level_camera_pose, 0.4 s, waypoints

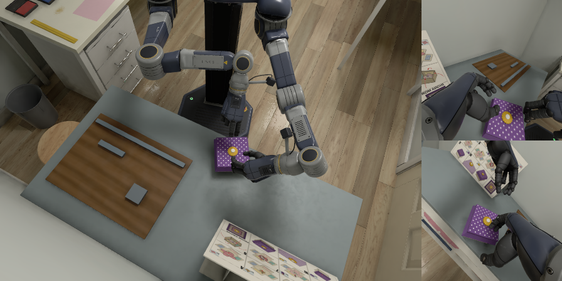R 100 886 496, -1 100 0, -21 0 -98, 64, tips 15 7 124, 24 86 125, 7 86 125, -10 40 66, -22 39 59. L 107 834 342, -39 70 59, 83 0 55, 28, tips 15 -26 124, 24 -69 125, 6 -68 125, -10 -40 66, -21 -39 60. Base. Camera 1020, 1 90 44, 100 -1 0
R525721374499600500479500402064t500500500i500500500m500500500r500500500l500500500 L527709336461570559583500555028t500500500i500500500m500500500r500500500l500500500 B500500500

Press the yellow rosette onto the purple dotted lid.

R524726356499600499479499402064 L527709336461571559583500555028
